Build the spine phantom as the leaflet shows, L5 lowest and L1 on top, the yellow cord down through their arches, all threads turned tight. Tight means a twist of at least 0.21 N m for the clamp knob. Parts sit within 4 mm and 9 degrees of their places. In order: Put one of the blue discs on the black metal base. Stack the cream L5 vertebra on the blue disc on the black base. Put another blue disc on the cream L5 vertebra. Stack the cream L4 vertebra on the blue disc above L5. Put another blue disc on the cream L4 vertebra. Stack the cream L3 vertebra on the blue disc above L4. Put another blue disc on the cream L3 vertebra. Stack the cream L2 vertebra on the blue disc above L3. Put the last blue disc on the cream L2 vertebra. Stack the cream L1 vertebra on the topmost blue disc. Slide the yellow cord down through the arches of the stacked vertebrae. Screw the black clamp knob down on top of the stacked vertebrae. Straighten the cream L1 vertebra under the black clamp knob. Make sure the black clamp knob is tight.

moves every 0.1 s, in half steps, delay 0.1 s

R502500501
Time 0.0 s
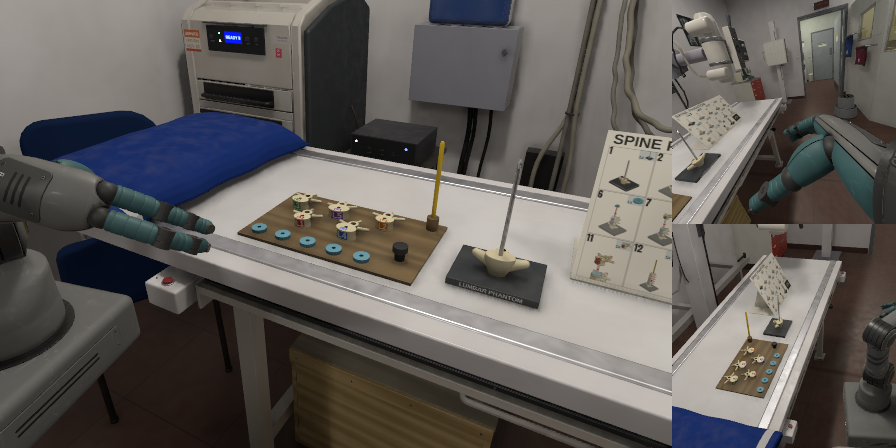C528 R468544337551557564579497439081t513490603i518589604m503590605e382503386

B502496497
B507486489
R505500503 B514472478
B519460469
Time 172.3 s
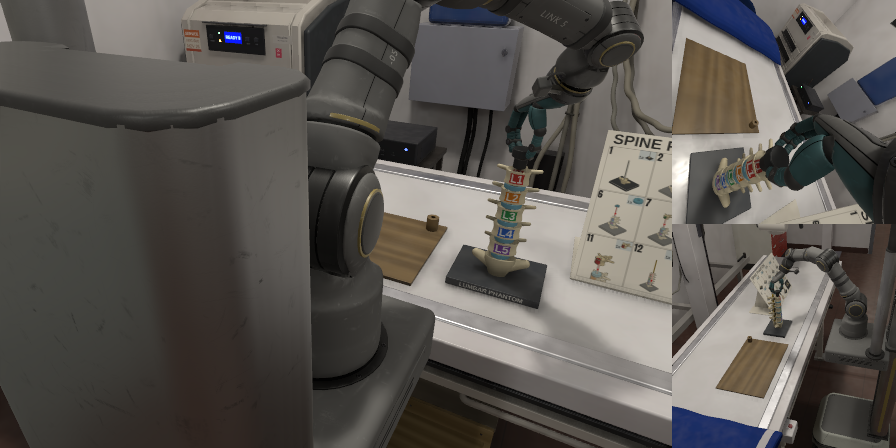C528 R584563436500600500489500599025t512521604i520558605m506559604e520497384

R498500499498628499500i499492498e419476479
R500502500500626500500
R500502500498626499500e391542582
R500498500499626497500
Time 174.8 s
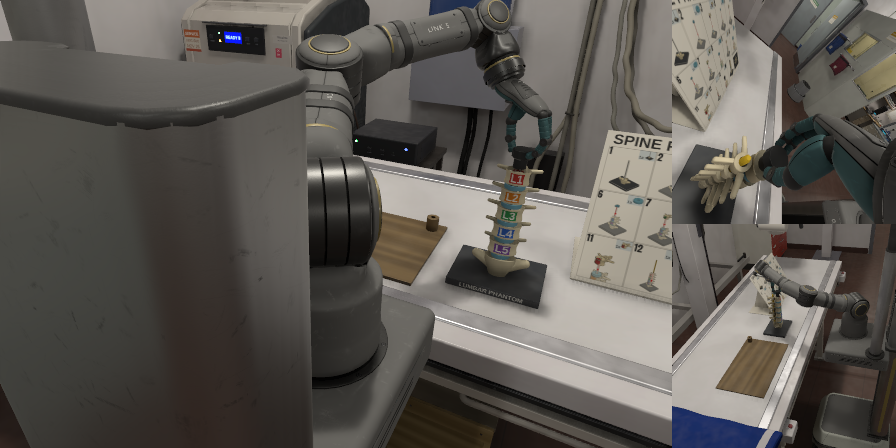C528 R584563437500600500562500421028t514519604i520559605m506559604e500529414

R501498498500384500500t499495500i500504500m500505500
R501500498500384500500i500504500m500505500
R501500498498384499500e496390417
R501502498498384499500t500498500m500501501
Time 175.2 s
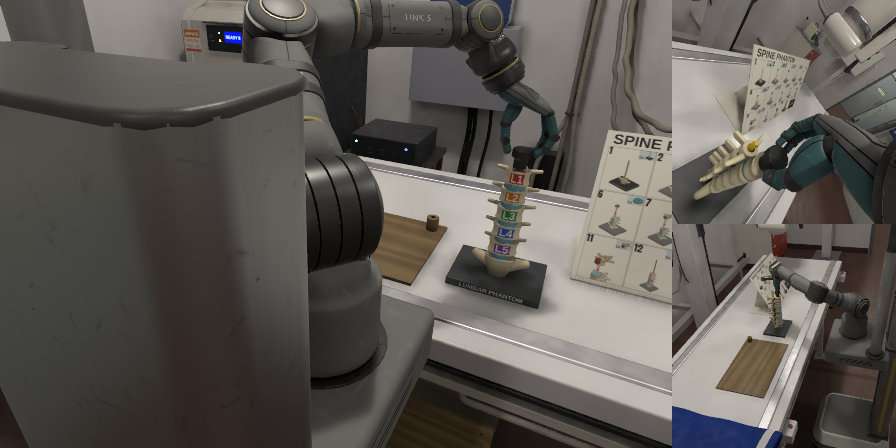C528 R584563436499600500599501485035t513516604i520563605m506564605e487515405

R503502499500386500500m500500501
R503502499500386500500
R503496499501384498500e605442399
R503492499503384499500
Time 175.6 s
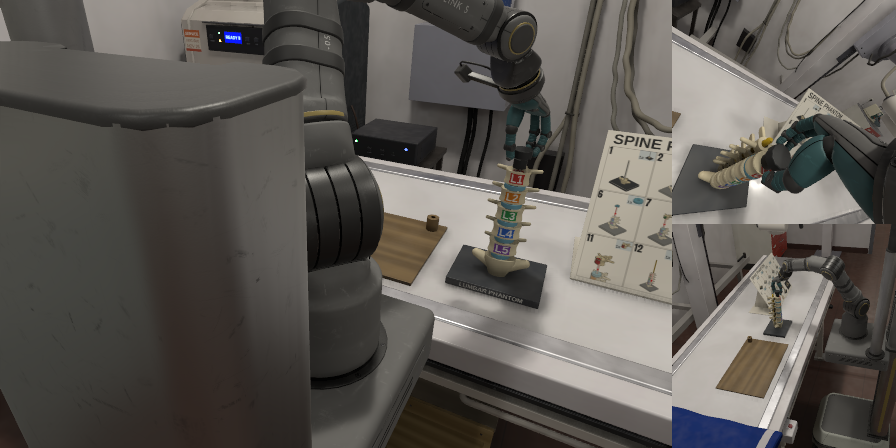C528 R584564436499600499582502557038t513514604i520565605m506565605e498494385

R502492501503384499500
R503494502502384501500
R503498502502384501500
R503500499501384503500
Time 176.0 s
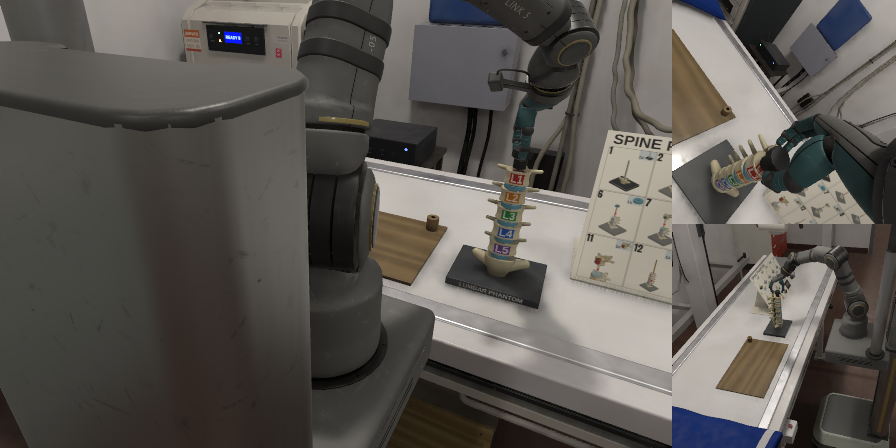C528 R584563436501600499521501598038t513514604i520565605m506565605e514492379

R503502499501384503500e583562548
R501502498499384502500
R500504500499384502500
R501502498499392502500
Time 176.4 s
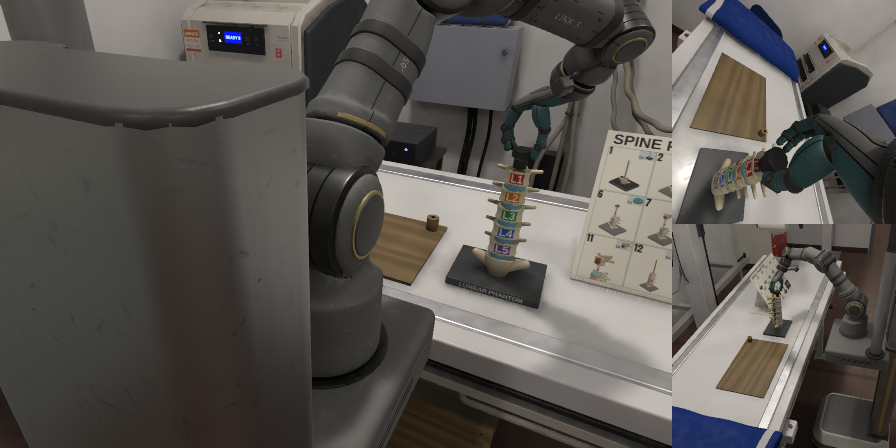C528 R584563437501600500448501585038t513514604i520565605m506565605e529503387

R501502498501428503500
hold
R499500497500492500500
hold
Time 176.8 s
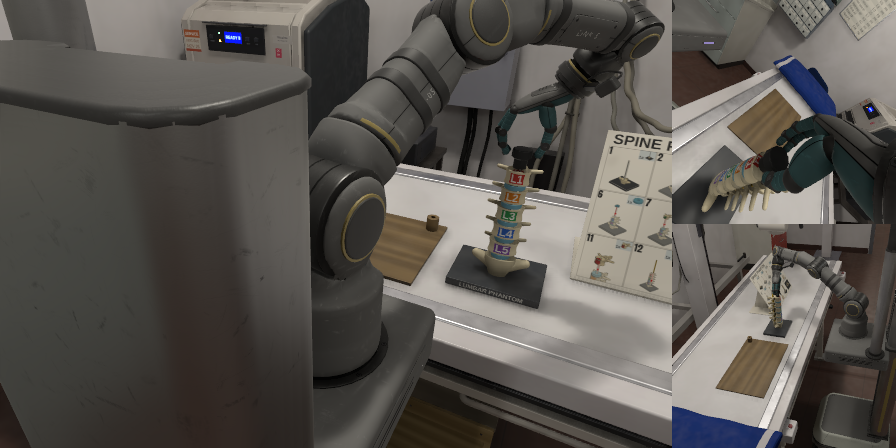C528 R584563437500600500413500549038t513514604i520565605m506565605e539514391

hold
hold
R500498500500506500500t500506500i500495500m500494500
R500498500500508500500t500511500i500489500m500488500
R500498500500510500500t500512500i500488500m500488500
